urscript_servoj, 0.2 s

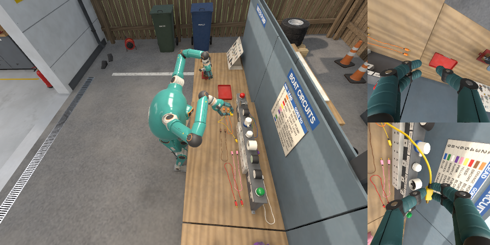R joints 116 79 -54 127 78 -98 57, 464 -206 1276, 80 -7 -60, 59 30 75, 8, tips 0 -12 145, 12 12 146, -12 13 146. L joints 145 110 -101 126 110 -99 -26, 337 370 1155, 21 7 -98, -35 94 -1, 28, tips 0 23 145, 12 -22 146, -12 -22 146. Torso joints 467. Base. Camera 261 -1024 2197, -10 61 -78, 99 7 -7
servoj([2.0272, 1.3737, -0.9386, 2.2097, 1.3595, -1.7144, 0.9873]) # right
rq_move(240) # right
set_thumb([0.000, -0.012, 0.145]) # right
set_index([0.012, 0.012, 0.146]) # right
set_middle([-0.012, 0.013, 0.146]) # right
servoj([2.5285, 1.9238, -1.7683, 2.1976, 1.9112, -1.7297, -0.4620]) # left
rq_move(198) # left
set_thumb([0.000, 0.023, 0.145]) # left
set_index([0.012, -0.022, 0.146]) # left
set_middle([-0.012, -0.022, 0.146]) # left
set_torso([0.467])
set_base([0.000, 0.000, 0.0000])

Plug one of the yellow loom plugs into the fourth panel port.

servoj([2.0850, 1.4289, -0.8815, 2.2054, 1.2801, -1.7169, 0.8914]) # right
rq_move(255) # right
set_thumb([0.000, 0.007, 0.135]) # right
set_index([0.012, -0.003, 0.140]) # right
set_middle([-0.012, -0.003, 0.140]) # right
servoj([2.5291, 1.9238, -1.7678, 2.1986, 1.9106, -1.7301, -0.4610]) # left
rq_move(197) # left
